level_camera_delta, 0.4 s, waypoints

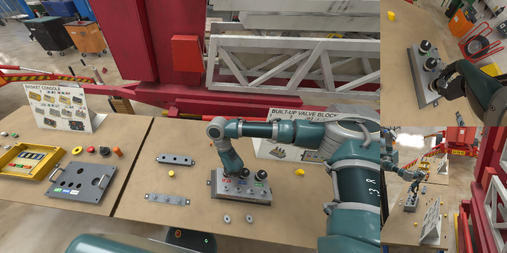R 176 551 229, 0 100 1, 62 1 -79, 20, tips 15 29 124, 24 64 125, 6 64 125, -10 40 62, -21 40 56. Base. Camera 699, 0 76 65, 100 0 0

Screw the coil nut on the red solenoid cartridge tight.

R500501500500575501485t501512496i499494498m500493498r500501495l500501497 B500500500
